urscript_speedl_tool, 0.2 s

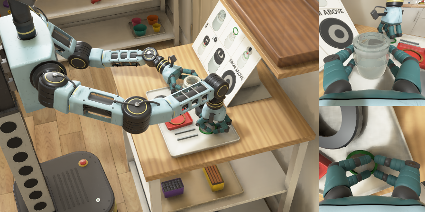R 144 1224 1135, -1 100 0, 95 0 -32, 4, tips 19 -8 110, 19 12 110, -19 11 110, -19 -10 110. L 71 1174 1318, 70 21 -68, -70 0 -72, 66, tips 19 40 131, 19 -42 131, -19 -45 131, -19 43 131. Camera 1222, -3 69 72, 100 5 0

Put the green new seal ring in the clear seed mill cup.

speedl(in_tool([0.000, 0.001, -0.002, 0.00, 0.00, 0.00]), a=5) # right
rq_move(255) # right
set_thumb([0.000, 0.000, 0.000]) # right
set_index([0.000, -0.008, -0.010]) # right
set_middle([0.000, -0.015, -0.009]) # right
set_ring([0.000, 0.013, -0.008]) # right
speedl(in_tool([0.000, 0.000, 0.000, 0.00, 0.00, 0.00]), a=5) # left
rq_move(138) # left
set_thumb([0.000, 0.000, 0.000]) # left
set_index([0.000, 0.000, 0.000]) # left
set_middle([0.000, 0.000, 0.000]) # left
set_ring([0.000, 0.000, -0.005]) # left
